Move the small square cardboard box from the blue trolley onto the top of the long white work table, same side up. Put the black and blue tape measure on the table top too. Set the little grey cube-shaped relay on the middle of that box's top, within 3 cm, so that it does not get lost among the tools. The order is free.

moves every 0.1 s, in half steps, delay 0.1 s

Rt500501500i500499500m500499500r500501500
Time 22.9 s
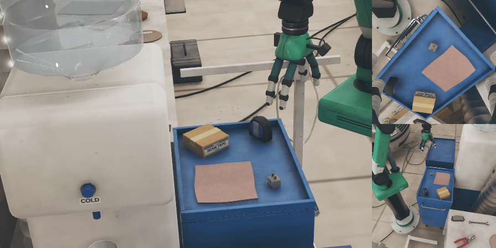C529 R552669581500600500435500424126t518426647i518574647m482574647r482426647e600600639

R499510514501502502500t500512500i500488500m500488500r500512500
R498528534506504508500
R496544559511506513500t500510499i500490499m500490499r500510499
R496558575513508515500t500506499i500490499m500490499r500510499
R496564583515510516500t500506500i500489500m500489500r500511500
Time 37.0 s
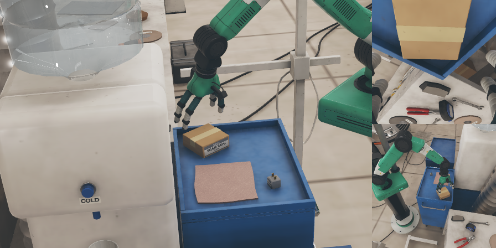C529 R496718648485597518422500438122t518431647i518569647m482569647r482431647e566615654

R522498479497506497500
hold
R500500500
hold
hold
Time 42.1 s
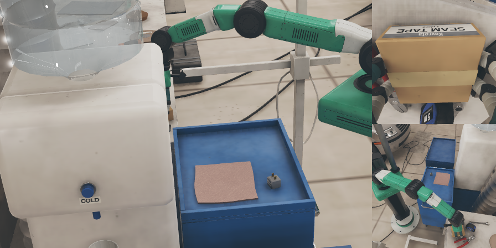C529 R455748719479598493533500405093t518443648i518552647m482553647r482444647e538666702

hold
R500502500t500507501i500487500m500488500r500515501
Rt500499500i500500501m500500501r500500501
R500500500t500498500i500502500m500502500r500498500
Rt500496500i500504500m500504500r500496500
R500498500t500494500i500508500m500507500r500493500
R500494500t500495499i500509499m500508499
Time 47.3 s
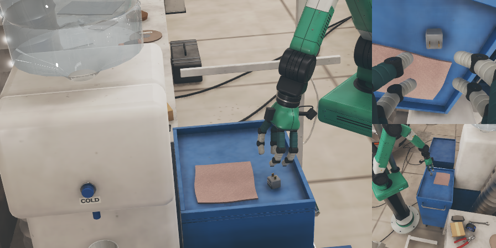C529 R542721592476597491534500406047t518469647i518531646m482531647r482469646e592605635

R485552492500500502500
R483570492
R487568493
R491556496
R493540496
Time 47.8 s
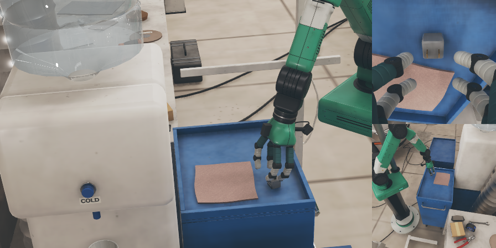C529 R539734590476597491534500406047t518469647i518531646m482531647r482469646e584613627

R496522499
hold
hold
hold
Rt500506500i500494500m500494500r500505500
Rt500512500i500488500m500488500r500511500
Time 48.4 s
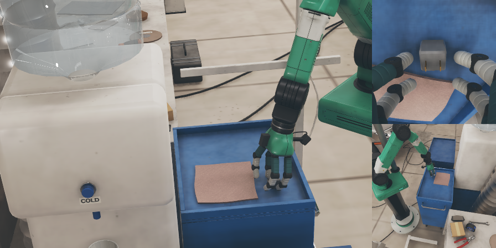C529 R538738590475597491534500406046t518469647i518531646m482531647r482469646e583615626

Rt500512500i500488500m500488500r500511500
Rt500511500i500489500m500489500r500511500
Rt500503499i500496499m500495499r500504499
Rt500507497i500490496m500492497r500508497
Rt500511495i500484493m500488494r500512495
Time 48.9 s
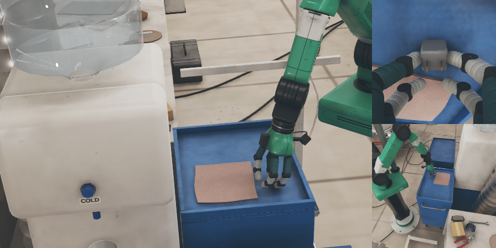C529 R538738590475597491534500406025t518480647i518521647m482517646r482482646e583615626

Ri500484494m500489495
R500496500t500513496i500483494m500491497r500509497
R497476505m500496499r500504499
R490454516
R475448543
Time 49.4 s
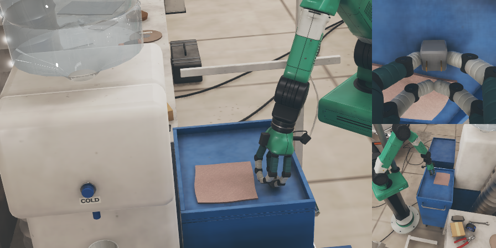C529 R537735590475596491534500406023t518481647i518520646m482506642r482493642e584612629

R458460570498502500500
R445478589
R442490595500502500500
R441498597
R442500595502502500500
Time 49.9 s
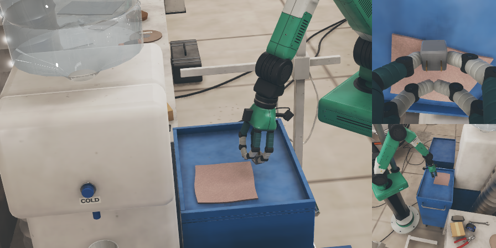C529 R526728610476596490533499406023t518481647i518520646m482506642r482493642e580608643

R439500596
R441498597500502500500
R442498595500502500500
R442498595
R441500597502502500500
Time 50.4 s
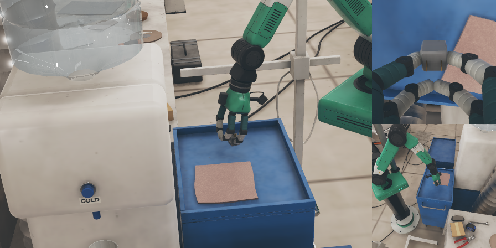C529 R510728635476597491532499405023t518481647i518520646m482506642r482493642e572610657

R441500597
R441500597500502500500
R441500597500502500500
R442498595502504500500
R442498595
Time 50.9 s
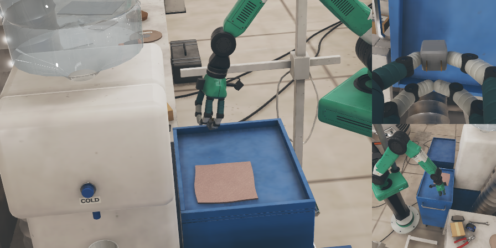C529 R495728660476597491530499405023t518481647i518520646m482506642r482493642e564614670

R442498595
R442500595500502500500
R442500595
R441500597
R441500597502502500500
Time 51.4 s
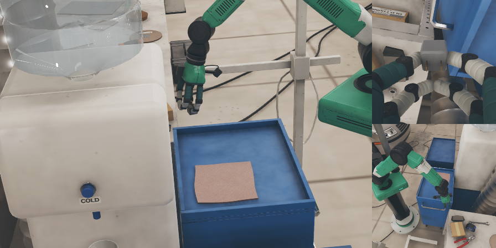C529 R481727684476597492529499404023t518481647i518520646m482506642r482493642e556623684

R439500596
R440500594500502502500
R438504592500502502500
R438512584
R438524569502502500500
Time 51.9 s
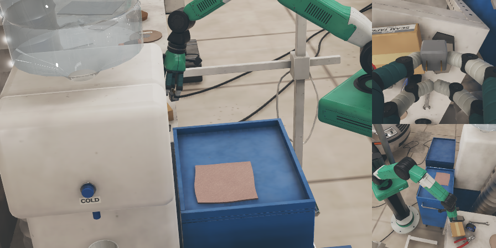C529 R465728709475597492527499404023t518481647i518520646m482506642r482493642e547640697

R439534547
R446540528
R457540514
R471538507
R483530502
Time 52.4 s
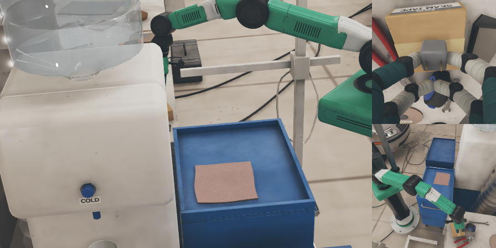C529 R452737718476597493527499404023t518481647i518520646m482506642r482493642e538663701

R492522500
R498512500
hold
hold
hold
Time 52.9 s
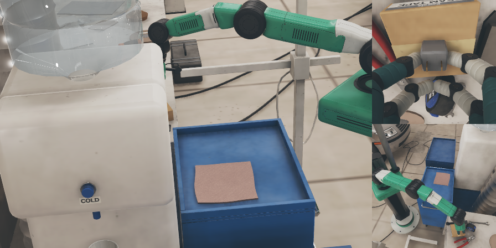C529 R451740718475597493527500404023t518481647i518521646m482506642r482493643e537666701

Rt500506498i500491498m500499500r500502500
R500504500t500499500i500499500m500499500r500501500
Rt500498500i500502500m500502500r500498500
R500502500t500496500i500504500m500504500r500496500
Rt500490500i500510500m500515502r500486502
R500494500t500489500i500512500m500519504r500482503
R502480500t500493500i500506500m500517504r500483503
R504464499m500511502r500489502
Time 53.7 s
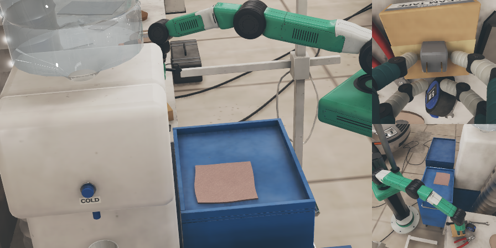C529 R451740718475597493527500404045t518470647i518531647m482522645r482478645e538665701

R516444496m500506501r500494501
R531432493m500504500
R544430490r500498500
R550440490
R546454489
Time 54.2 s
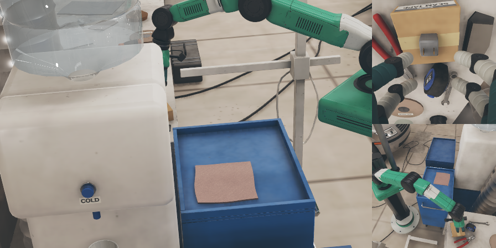C529 R457725717475597493527500404046t518469647i518531647m482531646r482470646e545645699

R537466491
R522482493
hold
R500500500
hold
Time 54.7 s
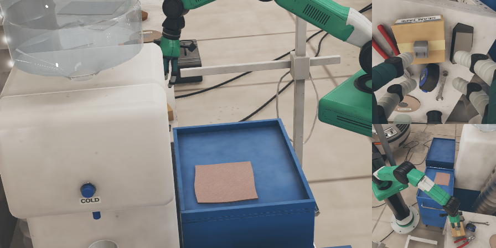C529 R464719715475597493526500404046t518469647i518531647m482531646r482469646e549637698

hold
hold
hold
hold
hold
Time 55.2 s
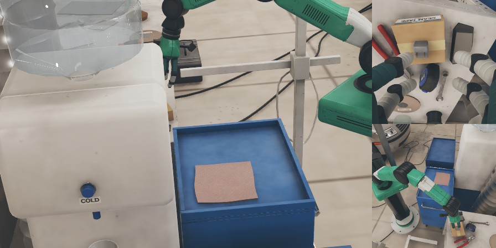C529 R464719715475597493527500404046t518469647i518531647m482531646r482469646e549637698

hold
hold
hold
hold
hold
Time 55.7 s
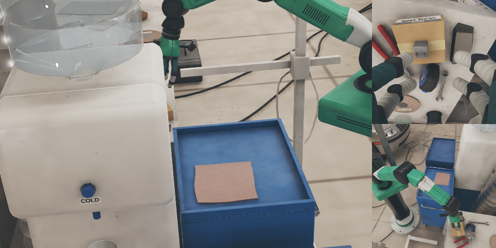C529 R464719715475597493527500404046t518469647i518531647m482531646r482469646e549637698

done
